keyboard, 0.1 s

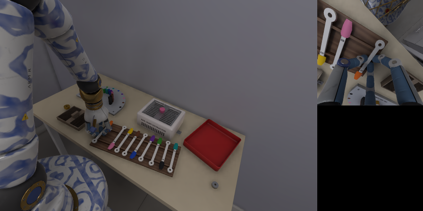R -202 542 450, 1 100 0, -94 0 34, 11, tips 0 -15 146, 11 7 145, -10 7 146. Base. Camera 1323, 6 64 77, 100 -9 0

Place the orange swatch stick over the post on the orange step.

> a1 r19 w2 q2 x11
